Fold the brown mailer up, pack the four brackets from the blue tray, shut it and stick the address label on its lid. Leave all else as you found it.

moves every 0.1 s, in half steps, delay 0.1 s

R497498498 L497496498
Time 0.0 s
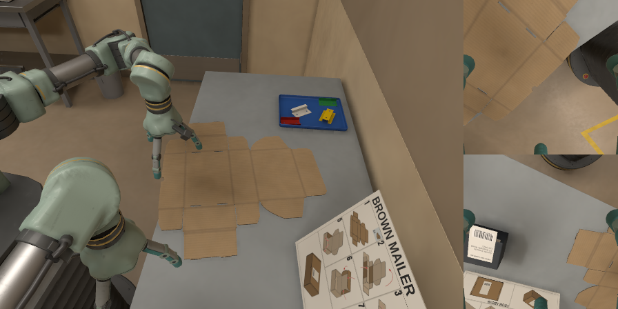C545 R455627302500600500522500598142t500418647i571541647m429541647e427577238 L457639390500600500479500402142t500582647i571459647m429459647e420595448

hold
hold
hold
L498498499
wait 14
B500502500
B501507501
B501515502
B502523503
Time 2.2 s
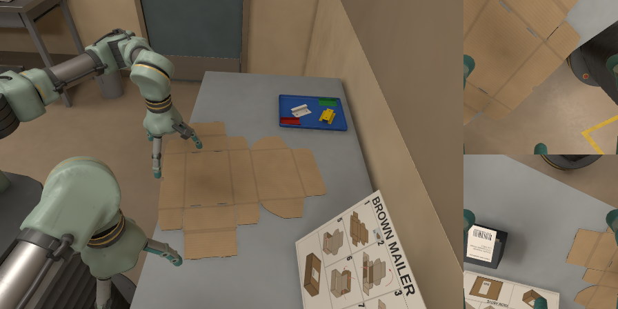C545 R456627304500600500521500598142t500418647i571541647m429541647e428577241 L457638392500600500479500402142t500582647i571459647m429459647e421595451

B502530505
B503536506
B504543506
B504549507
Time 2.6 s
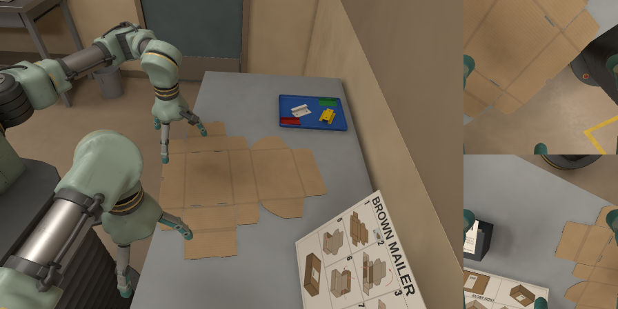C545 R460627320500600500520500598142t500418647i571541647m429541647e433577256 L461638408500600500481500402142t500582647i571459647m429459647e423595466

B504554508
B504557509
B505561509
B505564509
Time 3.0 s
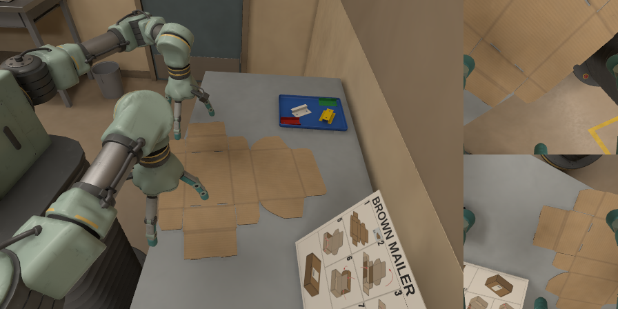C545 R467627346500600500517500598142t500418647i571541647m429541647e442577281 L465639434500600500483500401142t500582647i571459647m429459647e426595490

B505566509
B505566510
B505566510
B505564510
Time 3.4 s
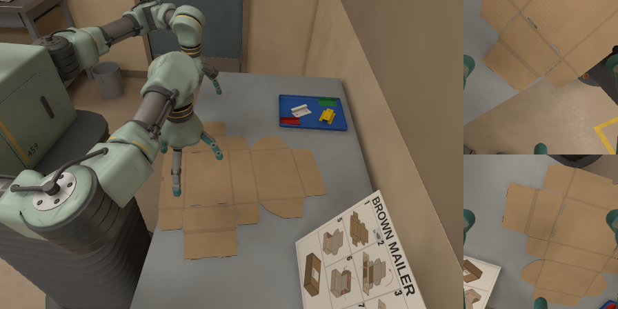C545 R474627376500600500515500599142t500418647i571541647m429541647e451577310 L470639464500600500486500401142t500582647i571459647m429459647e429595519

B505562509
B505560509
B505556508
B504551508
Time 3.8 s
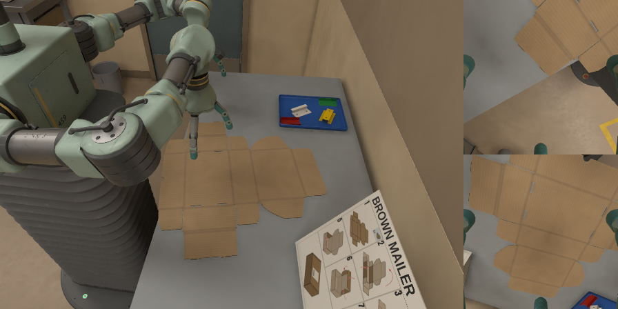C545 R480627403500600500512500599142t500418647i571541647m429541647e458577336 L474639491500600500488500401142t500582647i571459647m429459647e432595545

B504546507
B503540506
B503533505
B502526504
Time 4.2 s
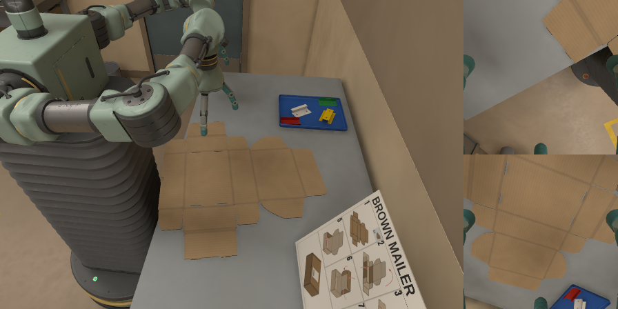C545 R484627422500600500510500599142t500418647i571541647m429541647e463577354 L476639510500600500490500401142t500582647i571459647m429459647e433595563

B502519503
B501512501
hold
hold
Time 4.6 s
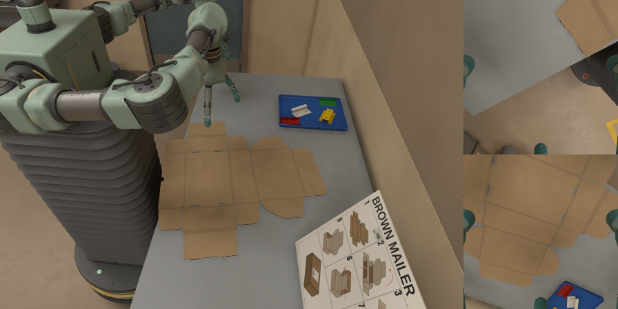C545 R485627428500600500510500599142t500418647i571541647m429541647e464577360 L476639516500600500490500400142t500582647i571459647m429459647e434595568

hold
hold
hold
R495498486t500502500i499499500m501499500 L496498489500514500500t500498500i498501500m502501500
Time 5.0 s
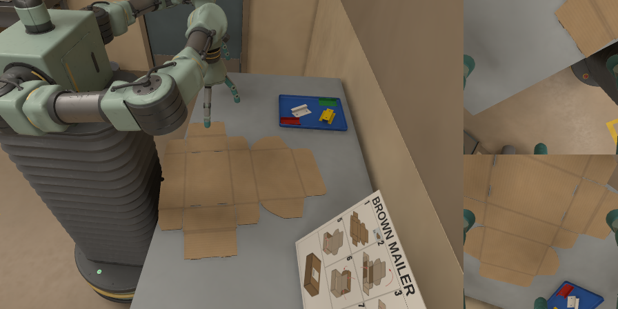C545 R485627427500600500510500599142t500418647i571541647m429541647e464577361 L476638515500600500490500400142t500582647i571459647m429459647e433595568

R493498470501498498500t500510500i492495500m508495500 L493498472501528498500t500490500i491505500m509505500
R490498453503498500500t500512500i490494500m510494500 L491498448503548500500t500488500i490506500m510506500
R487500443503496500500t500510500i491495500m509495500 L490498433504562498500t500490500i490506500m510506500
R486504435504496501500t500507499i491495499m509495499 L489498424504572498500t500493500i491505500m509505500
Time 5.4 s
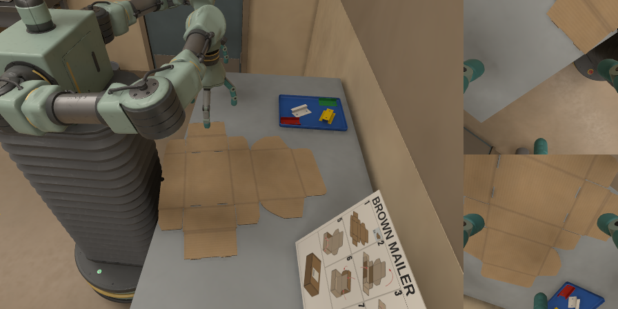C545 R484627422500600501509499600124t500430647i561535647m439535647e463578355 L475639509500600501469501405123t500570647i560465647m440465647e438594566

R483506428t500506500i491495500m509495500 L487500423504576498500t500494500i490506500m510506500
R483510423504496501500t500505500i491495500m509495500 L486504425503576500500t500495500i490506500m510506500
R480512419503494500500t500506500i490494500m510494500 L486506425501576498500t500494500i490506500m510506500
R480518419503494500500t500507500i490494500m510494500 L487508426501576498500t500493500i490506500m510506500
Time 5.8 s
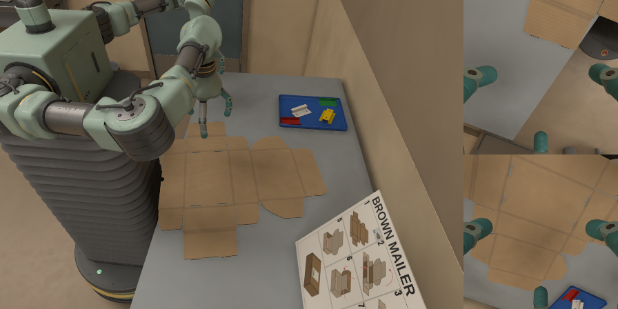C545 R481629410500600503507497600102t500438647i549528647m451528647e458580343 L474640497502600502433503426100t500562647i548472647m452472647e446593559

R480524419503494500500t500508500i490494500m510494500 L486510425502576497500t500492500i490506500m510506500
R483530423504494501500t500508500i490494497m510494497 L487514426502576497500t500491500i490506496m510506496
R484536424t500508500i490494493m510494493 L486516428501576496500t500491499i490506491m510506491
R485542429504496501500t500508500i490494489m510494489 L488520429500576497500t500491500i489506487m511506487
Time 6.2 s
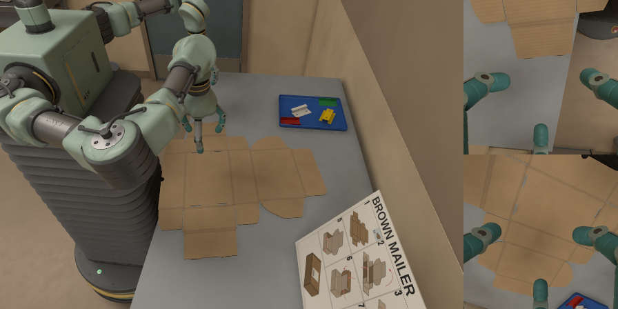C545 R479633398500600505503495600074t500448647i536521644m464521644e452584330 L472642485505600502408505461072t500551647i535480643m465480643e454592552

R484548434503496500500t500509498i489494489m511494489 L487522431500576497500t500490496i491505490m509505490
R485554439503494500500t500512492i496498494m504498494 L487528433500576497500t500488492i496502495m504502495
R486560445503494500500t500512490i497498497m503498497 L487534436501574496500t500488489i497501498m503501498e538518451
R490564450504494501500t500512489i498499499m502499499 L488540439500576497500t500489491i500500499m500500499
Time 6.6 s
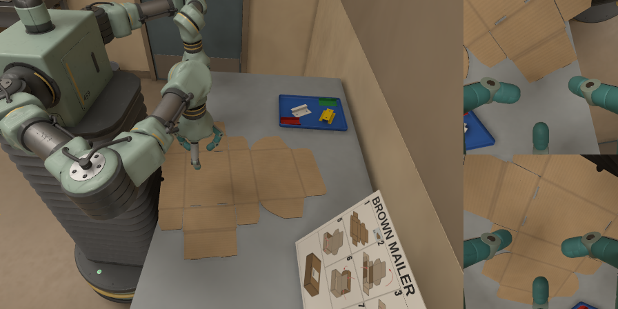C545 R477642387500600507500493600051t500462640i527516634m473516634e445590321 L470646474507600500400507503049t500536639i527485633m473484633e461593544

R490570456504494501500t500512496i493496496m507496496 L488544442498576496500t500491498i492505496m508505496
R491572461t500498501i499500499m501500499 L489548447498576496500t500504503i499501500m501501500
R491574468504496498500t500498499 L490552453498576496500t500502499
R492576474504496498500t500500496 L491558458498576496500t500499496
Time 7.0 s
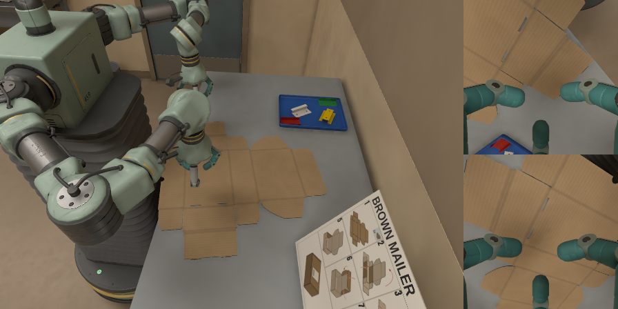C545 R476654381499600509498491600043t500467636i524514632m476514632e440598315 L469655465508600496411509544043t500533637i524486632m476486632e465597537

R493578480504494498500t500503497i497498499m503498499 L493562465497576498500t500495497i495503498m505503498
R493578482503494500500t500509497i487492493m513492493 L494564471497576498500t500490495i486508492m514508492
R495576486503494500500t500500499i498499500m502499500 L495566476497576498500t500498498i499500499m501500499e508502486
R496572489504496501500t500499500i505503502m495503502 L494568481497576498500t500502500i507496503m493496503e510480483
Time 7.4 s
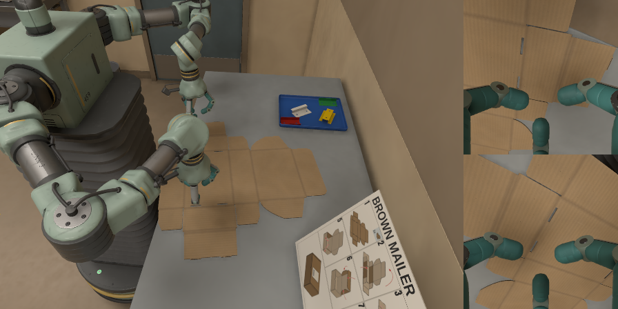C545 R475667377499599511494489599029t500474632i518510629m482510629e436606312 L468665459506599492437510577026t500525631i516491628m484491628e467601534

R496568492503496500500 L496570485495574496500e515454476
R496558495503498500500 L496568489496572499500i505497502m495497502e521420458
R497546498i502501501m498501501 L498564493496566499500e526392437
R498534499503498500500 L498548499497554500500e525392426
